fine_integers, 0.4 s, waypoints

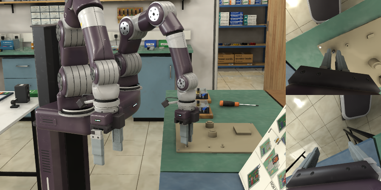R 285 -383 139, 0 0 -100, 0 100 0, 94. L 362 78 31, 0 0 -100, 27 96 0, 18. Base. Camera 770 -1222 529, -40 89 -23, 91 41 -2
28510,-38267,13873,1,-31396,-28,9400,36174,7757,3052,-4249,-31089,-21,1779,0,0,0

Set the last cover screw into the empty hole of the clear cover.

28520,-38272,13865,1,-31404,-16,9400,36185,7781,2237,-4260,-31096,-15,1779,0,0,0
